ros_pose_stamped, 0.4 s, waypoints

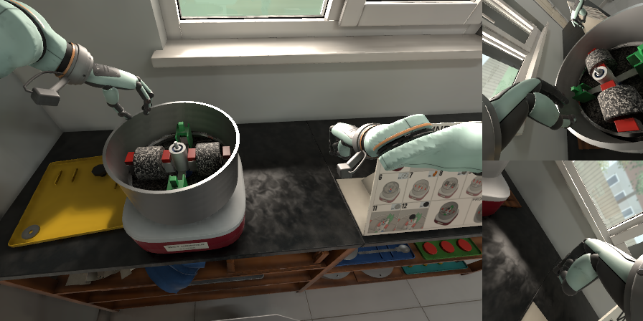R 491 -267 198, 23 -13 -96, 96 16 21, 0, tips 18 36 68, 15 37 103, 5 36 63. L 549 182 293, 14 1 -99, -44 89 -5, 24, tips 13 -20 105, 18 -56 106, 3 -58 105. Base. Camera 155 -7 564, 66 -7 -75, -8 -100 1
right_pose: {position: {x: 0.4908, y: -0.2672, z: 0.1980}, orientation: {x: 0.648, y: 0.750, z: 0.027, w: 0.130}}
right_gripper: {position: 0.0000}
right_thumb: {thumb_x: 0.0179, thumb_y: 0.0364, thumb_z: 0.0676}
right_index: {index_x: 0.0154, index_y: 0.0367, index_z: 0.1034}
right_middle: {middle_x: 0.0049, middle_y: 0.0362, middle_z: 0.0627}
left_pose: {position: {x: 0.5489, y: 0.1823, z: 0.2929}, orientation: {x: -0.230, y: 0.971, z: -0.011, w: 0.070}}
left_gripper: {position: 0.0241}
left_thumb: {thumb_x: 0.0131, thumb_y: -0.0203, thumb_z: 0.1046}
left_index: {index_x: 0.0178, index_y: -0.0562, index_z: 0.1056}
left_middle: {middle_x: 0.0031, middle_y: -0.0576, middle_z: 0.1052}
base: {forward: 0.0000, left: 0.0000, turn_left: 0.000}

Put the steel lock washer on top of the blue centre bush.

right_pose: {position: {x: 0.4905, y: -0.2674, z: 0.1976}, orientation: {x: 0.649, y: 0.749, z: 0.025, w: 0.132}}
right_thumb: {thumb_x: 0.0180, thumb_y: 0.0370, thumb_z: 0.0673}
right_index: {index_x: 0.0150, index_y: 0.0387, index_z: 0.1037}
right_middle: {middle_x: 0.0049, middle_y: 0.0362, middle_z: 0.0626}
left_pose: {position: {x: 0.5196, y: 0.2720, z: 0.2847}, orientation: {x: -0.466, y: 0.882, z: -0.021, w: 0.063}}
left_gripper: {position: 0.0102}
left_thumb: {thumb_x: 0.0131, thumb_y: -0.0269, thumb_z: 0.1046}
left_index: {index_x: 0.0178, index_y: -0.0475, index_z: 0.1057}
left_middle: {middle_x: 0.0032, middle_y: -0.0496, middle_z: 0.1052}
base: {forward: -0.0008, left: -0.0005, turn_left: 0.000}
